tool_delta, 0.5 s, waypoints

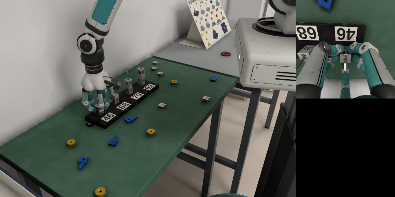R -192 547 829, 0 100 0, -100 0 -6, 26, tips 0 -20 147, 18 -7 146, 11 17 147, -14 18 147, -19 -7 147. Base. Camera 599, -1 53 85, 100 2 0

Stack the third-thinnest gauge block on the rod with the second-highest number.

R487491432500500500515t500491499i510498501m505506499r496506499l491498499 B500500500
